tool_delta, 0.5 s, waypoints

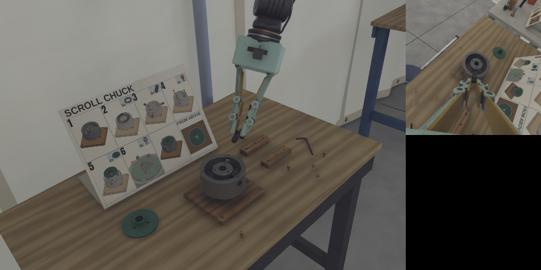R 58 568 877, -30 88 -36, -91 -16 38, 14. Camera 1597, -5 56 83, 100 8 0

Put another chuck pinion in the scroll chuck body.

R457514541517534503495
